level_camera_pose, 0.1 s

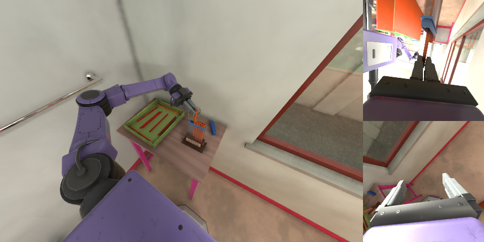R 535 364 -149, 38 81 44, 43 27 -86, 94. L 59 396 403, 61 28 -74, 77 0 63, 10. Base. Head 35 49. Camera 657, 0 75 66, 100 0 0
R634591213538581544543527414094 L515599351561528426577500563010 B500500500 E500500

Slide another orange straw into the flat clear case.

L515610351561528426577500563009
